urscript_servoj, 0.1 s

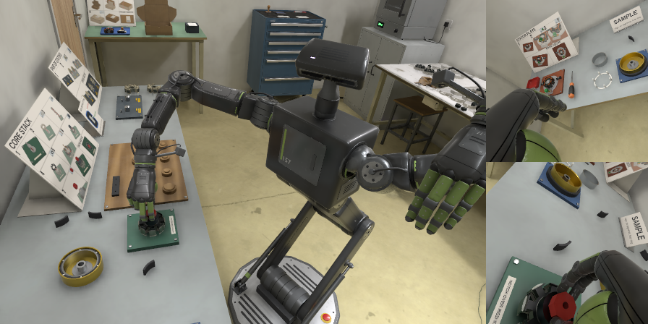R joints 107 58 -116 102 106 -41 -16, 500 -214 68, 0 0 -100, 62 78 0, 25, tips 15 27 124, 24 67 125, 5 67 125, -9 41 58, -21 41 53. L joints 31 123 16 99 124 -93 16, 282 403 438, 0 0 -100, -100 0 0, 96, tips 15 12 123, 21 -106 124, 4 -106 125, -13 -107 122, -28 -104 102. Torso joints 353. Base. Camera 804 495 774, -57 -60 -56, -76 65 7
servoj([1.8700, 1.0102, -2.0230, 1.7757, 1.8575, -0.7202, -0.2752]) # right
rq_move(188) # right
set_thumb([0.015, 0.027, 0.124]) # right
set_index([0.024, 0.067, 0.125]) # right
set_middle([0.005, 0.067, 0.125]) # right
set_ring([-0.009, 0.041, 0.058]) # right
set_little([-0.021, 0.041, 0.053]) # right
servoj([0.5491, 2.1434, 0.2757, 1.7266, 2.1584, -1.6200, 0.2811]) # left
rq_move(0) # left
set_thumb([0.015, 0.012, 0.123]) # left
set_index([0.021, -0.106, 0.124]) # left
set_middle([0.004, -0.106, 0.125]) # left
set_ring([-0.013, -0.107, 0.122]) # left
set_little([-0.028, -0.104, 0.102]) # left
set_torso([0.353])
set_base([0.000, 0.000, 0.0000])

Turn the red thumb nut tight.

servoj([1.9780, 1.0019, -2.1429, 1.8895, 1.5342, -0.6675, 0.2891]) # right
rq_move(227) # right
set_thumb([0.018, 0.045, 0.119]) # right
set_index([0.023, 0.059, 0.123]) # right
set_middle([0.005, 0.058, 0.122]) # right
set_ring([-0.010, 0.042, 0.056]) # right
set_little([-0.021, 0.041, 0.052]) # right
servoj([0.5416, 2.1500, 0.2819, 1.7170, 2.1630, -1.6216, 0.2768]) # left
set_torso([0.350])
set_base([0.000, 0.000, 0.0002])
